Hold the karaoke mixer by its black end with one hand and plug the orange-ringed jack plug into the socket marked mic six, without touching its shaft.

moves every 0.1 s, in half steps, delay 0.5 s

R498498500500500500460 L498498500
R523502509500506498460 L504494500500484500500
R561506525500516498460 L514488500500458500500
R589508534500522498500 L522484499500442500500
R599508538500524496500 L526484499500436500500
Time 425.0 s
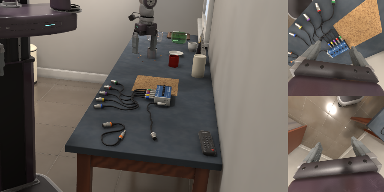C521 R387607544500600501579500562094e371493581 L511625713500600500579500562094e483504704

R597508539501524494460 L526484499500436500500
R595508539501524494474 L524482499500436500500
R595508537501524494500 L522482499500436498500
R597510537501524494500 L522482499500436498500
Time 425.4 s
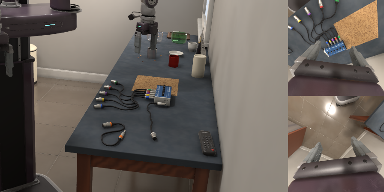C521 R396608548500600500583500555094e375494582 L513623713500600500565500576094e483504703

R597508537499524494500 L524482499500436500500
R597508537500526496500 L524482499500436500500
R597508539502526496500 L524484499500438500500
R595508539503524494500 L524482499498438500500
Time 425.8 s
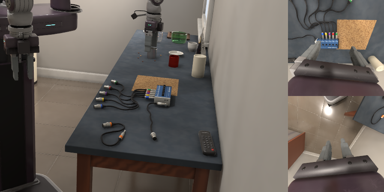C521 R417610556502600500592499540032e386496586 L519620713500600500523500597094e484504702

R595508539503522494500 L524482499500436498500
R595508537505524495500 L522482499500436498500
R597508537505524495500 L522482499500436500500
R597508539503524494500 L524482499500436500500
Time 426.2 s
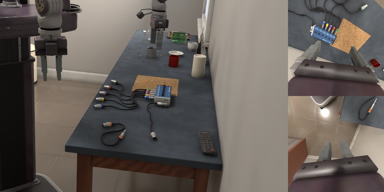C521 R437613563503600499597497522032e397501590 L524617713500600500476500597094e484504701

R595508539503524494500 L524484499500436500500
R595508539503524496500 L522484499500436500500
R597508537505524495500 L522482499500436500500
R595508537505524495500 L522482499500438498500
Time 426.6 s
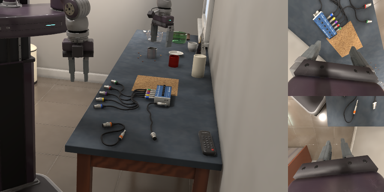C521 R458615571505600501600495505032e408509594 L530613713500600500435500576094e485504700

R570506528503518496500 L516486498500454498500
R532502514 L506492499500478500500
hold
hold
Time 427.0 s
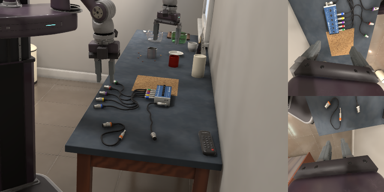C521 R478617580507600502599493488032e418520599 L536610713499600500407499537094e487505700

hold
hold
hold
R496496500 L496498500
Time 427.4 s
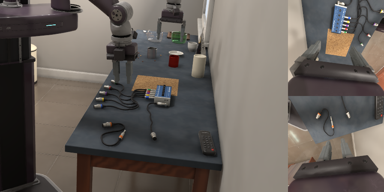C521 R491618584509600503597492477032e425532602 L539608712500600500401500511094e488505699

L494496501
hold
hold
hold
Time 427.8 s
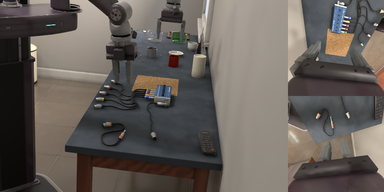C521 R490618584509600503597492477032e425532602 L539608713500600500401500511094e488505700

hold
R498504500e502508500 L498504500e502508502
R496514500e502518500 L496514500e502518502
R496526500e500530500 L496524500e502530502
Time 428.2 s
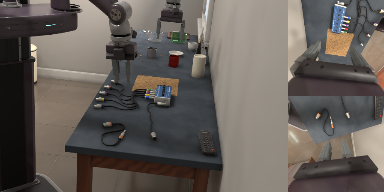C521 R490618584509600503597492477032e425531602 L538608713500600500401500511094e487505700

R496534500e500538500 L498534500e502538502
R498542500e502544500 L498542500e506544501
R498540500e502542500 L498542500e504542502
R496538500e500540500 L498536500e504538502
R496532500e500536502 L496530500e502536502
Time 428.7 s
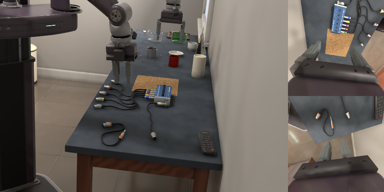C521 R490619584509600503597492477032e425533602 L538610713500600500401500511094e488507700

R496532500e500536502 L496530500e500536502
R496532500e500538502 L496532500e502538502
R498530500e500536502 L498530500e502536500
R498530500e500536500 L498530500e502536500
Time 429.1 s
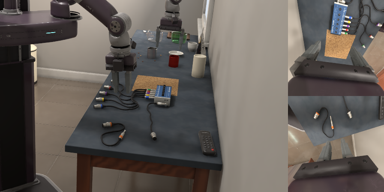C521 R490628584509600503597492477032e425541602 L539618713500600500401500511094e488515700

R496530500e500536502 L498530500e500536500
R496534500e500540502 L496536500e502540502
R496534500e500538502 L496534500e500538502
R498534500e500538502 L496532500e502538500
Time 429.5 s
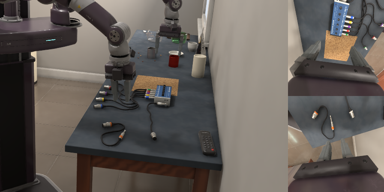C521 R490636584509600503597492477032e425548602 L538626713500600500401500511094e488522700

R498534500e502538500 L498532500e502538500
R498532500e500538502 L498532500e502536500
R496532500e500536502 L498530500e502536500
R496532500e500536502 L498532500e502536500
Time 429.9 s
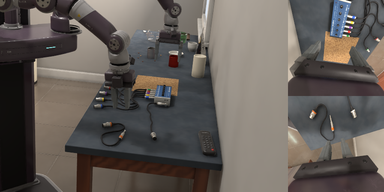C521 R490643584509600503597492477032e425556602 L539633713500600500401500511094e488529700

R498528500e500534502 L496530500e500534500
R498528500e500534502 L496528500e500534500
R496532500e500536502 L498530500e502536500
R496534500e500538502 L498532500e502536502
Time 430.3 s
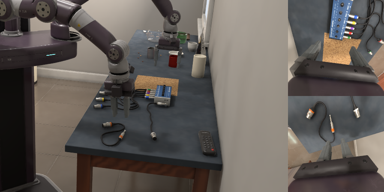C521 R490650584509600503597492477032e425563602 L539641713500600500401500511094e488537700

R498532500e500536502 L498532500e502536502
R498530500e500534502 L498530500e500534500
R498530500e500534502 L498528500e500534500
R498528500e500534502 L498528500e500534500
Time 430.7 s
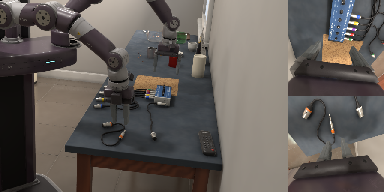C521 R490657584509600503597492477032e425570602 L538647713500600500401500511094e488544700

R496526500e498532502 L496526500e500532500
R496518500e498526502 L498518500e496528498
Re498516502 L498506500
hold
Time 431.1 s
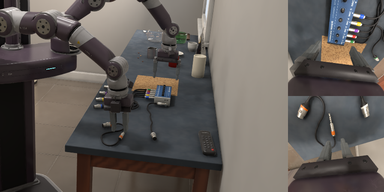C521 R490665584509600503597492477032e425577602 L539655713500600500401500511094e488551700

hold
hold
hold
R498500500500500498494
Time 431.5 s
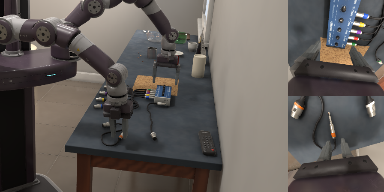C521 R490670584509600503597492477032e425583602 L538660713500600500401500511094e488557700

R496502500
R496506498500502500500
R496508498
R494510497500502500500
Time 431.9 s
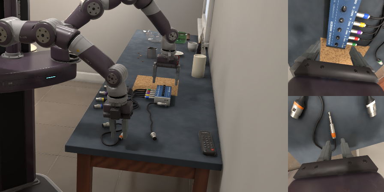C521 R490670584509600503597492477032e425584602 L539660713500600500401500511094e487558700

R494510499
R496510498
R498510500
R498510500
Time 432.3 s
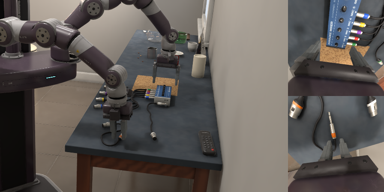C521 R490671584510599503597491477026e425584602 L538660713500600500401500511094e487558700

R498510500
R496508500
R498498500
hold
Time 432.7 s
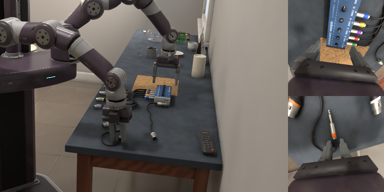C521 R489674583510599503597491476026e425585601 L538660713500600500401500511094e487558700

R498498500
hold
hold
hold
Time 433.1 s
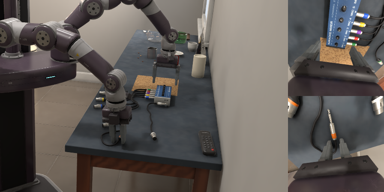C521 R490675584510599503597491476026e425586601 L538660713500600500401500511094e487558700

hold
R498498500500500500474
hold
hold
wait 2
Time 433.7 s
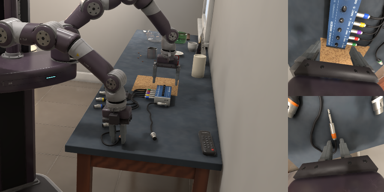C521 R490675584510599503597491476026e425586601 L539660713500600500401500511094e487558700

hold
R496480500500500498500 L498516498500500500494
R494464501500500496500 L496534497
R495456505497500494500 L496538497500500498500
R493458507 L496528498
R492458513500500498500 L496514500
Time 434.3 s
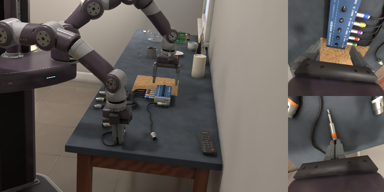C521 R490675583509599503597492476007e425586601 L538660713500600500401500511094e487558700

R492460519 L498502500500500500460
R493462525 L498498500500500500460
R491464527 L498498500500500500490
R491464529 L498498500500500500490
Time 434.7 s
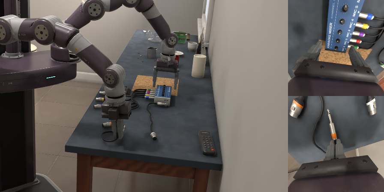C521 R489669584512599502596489476007e423580602 L538666712500600500401500511088e489561700

R491466527 L498498500500500500490
R494476517
R497490506
hold
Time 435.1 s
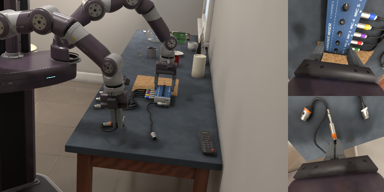C521 R488661587513599502596487476007e421572604 L538668712500600500401500511070e490563700

hold
R505476507497460494500 L500496500
R512454517492420487500 L500492498
R516446528490404483500 L502492482500506500500
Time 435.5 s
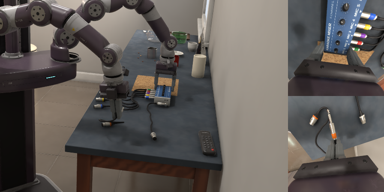C521 R487655592513599502596488476007e419567607 L538668712500600500401500511070e490563700

R514448535492402483500 L504494465500512500500
R513452543492402483500 L505494455498516500500
R514454551491402479500 L502494453498516500500
R513458561491404477500 L504494453498516500500
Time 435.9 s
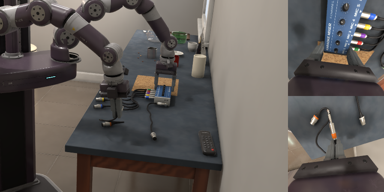C521 R488653593514599503598486487007e419566608 L538668712500600500401500511070e490563700

R512462569491404477500 L505496455498516500500
R511470577491404475500 L505496455498516500500
R510474583491406473500 L505496455498516500500
R509478592490406471500 L505494455498516500500
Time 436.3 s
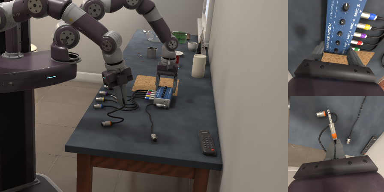C521 R491643600523597510580476555007e416560610 L540668706500600501402500519070e491562696

R510482598490408469500 L505494455498516500500
R508486602490410465500 L505494455498516500500
R507492606489410463500 L505494455498516500500
R505496610489412457500 L505494455498516500500
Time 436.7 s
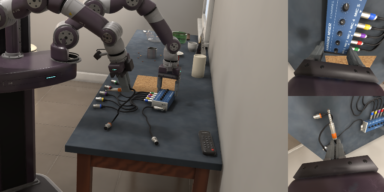C521 R495635614528593522521472594007e414557614 L541668697500600501405500531070e492562691

R504500612488414453500 L505496455498516500500
R504504612488416447500 L503496455498514500500
R504508612485418445500 L503496457498514500500
R503512608483422442500 L503498473
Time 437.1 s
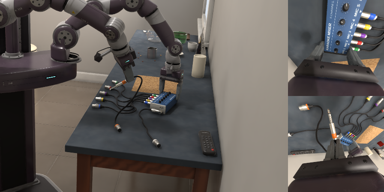C521 R497632635529589535452482586007e414557620 L543668687500600501409500542070e492563685

R503514606483422440500 L499502490
R502514600480424438500
R501516595478428436500 L496500500
R502518584476430434500
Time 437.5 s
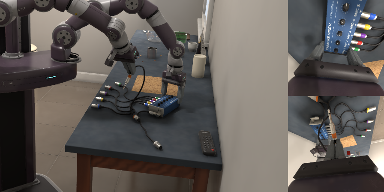C521 R498632658532582547409512540007e415559628 L545668678500600501415500553070e493564680

R503516572476434438500
R499510544485458462500
R498502516494486485500
hold
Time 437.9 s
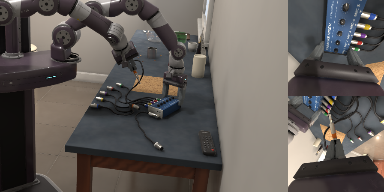C521 R499635680536574557417553483007e416564636 L545668674500600500417500556070e494565678

hold
R498494500502500502500
R497466508516506512500
R498434518531510522500
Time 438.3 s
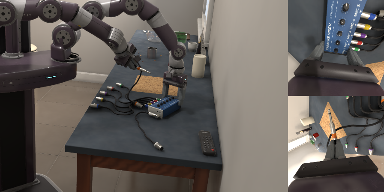C521 R500639695538568562459573445007e416571642 L545668674500600500417500556070e494565678

R499428524538512528500
R503444528537510526500
R512486531528508515500
R518524534517504504500 L496500500500500500500
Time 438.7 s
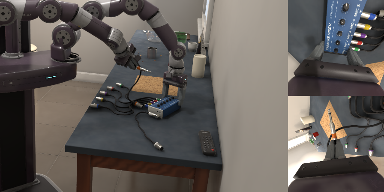C521 R500639695538568563460573445007e416571642 L545668674500600500417500556070e494565678

R523550538510504499500
R522556536508504499500
R513536523
R503514508
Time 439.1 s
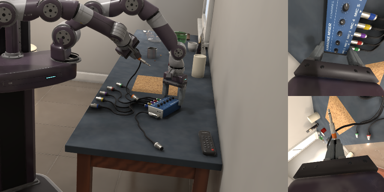C521 R501626700532558575442575467007e418571641 L545668674500600500417500556070e494565678

hold
hold
R492530469481494496500
R488562437463490496500
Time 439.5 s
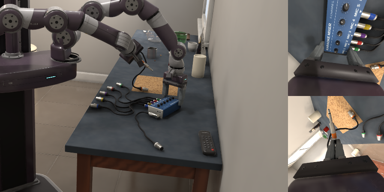C521 R505634708532552579439575475007e423583644 L545668674500600500417500556070e494565678

R486572419455488495500
R488566419453488496500
R494556416457490497500
R498546416462494499500
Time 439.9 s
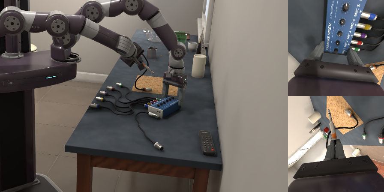C521 R506636709533551579439576476007e423585645 L545668674500600500417500556070e494565678

R500536413464498498500
R501528411464498498500
R503524411464498500500
R504524417468498500500
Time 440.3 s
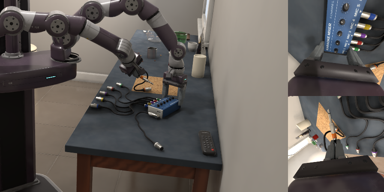C521 R504650694529571564445568451007e424584642 L545668674500600500417500556070e494565678

R502516447480500498500
R500504480490500499500
hold
hold
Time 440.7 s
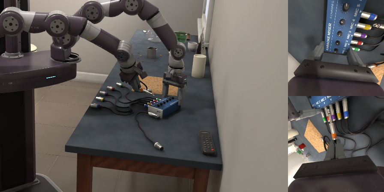C521 R505658676529585545448553433007e425583638 L545668674500600500417500556070e494565678

hold
hold
hold
R483496510507500511500
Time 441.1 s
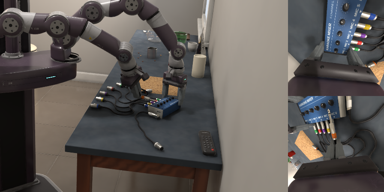C521 R506662664528590532449543425007e426584636 L545668674500600500417500556070e494565678

R468494522513500523500
R470500522513500525500
R476508515510500519500
R485520508505500511500
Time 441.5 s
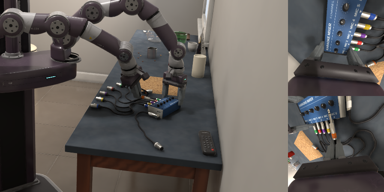C521 R506662664528591532449542425007e426584636 L545668674500600500417500556070e494565678

R492526503
R498530500
R500528498
R500518498
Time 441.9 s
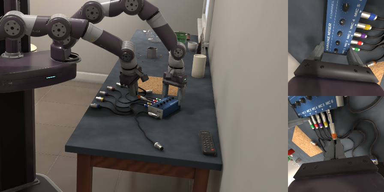C521 R501662668516591538443540428007e427586636 L545668674500600500417500556070e494565678

hold
Re506488501 Le502506500
hold
hold
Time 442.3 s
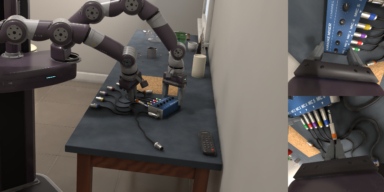C521 R500668668512591539442539428007e429590636 L545668674500600500417500556070e493565678

hold
hold
R500498498
R503498496
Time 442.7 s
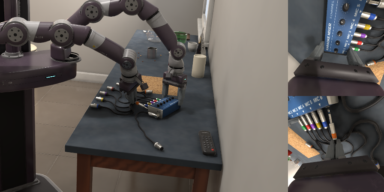C521 R501669668513591539442539428007e430591636 L545668674500600500417500556070e493565678

R503500496
R502500496
R503500496500500498500
R507502495497500494500
R506508497493500491500
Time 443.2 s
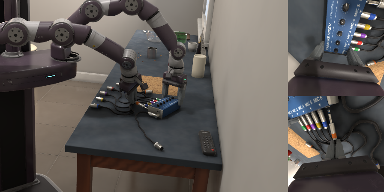C521 R501669668513591539442539428007e430591636 L545668674500600500417500556070e493565678

R504512498490500485500
R507512493488500481500 L498500500500504500500
R509510491488500481500 L496500500
R511506491490502487500 L496500500502506502500
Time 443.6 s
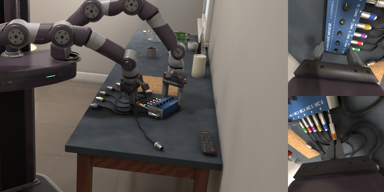C521 R502669667513591539442539428007e430593636 L545668674500600500417500556070e493565678

R515506488 L494500501502508502500
R518508486 L494500503502512502500
R520506483 L492500503502514504500
hold
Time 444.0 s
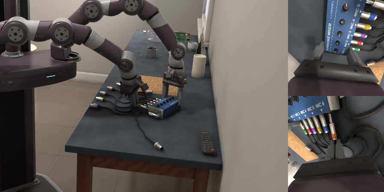C521 R503672666521592534446540426007e429589637 L545668674500600500417500556070e493565678

hold
hold
R500502500497502494500 L486500504503510506500
R489498507500502498500 L486498504503506508500
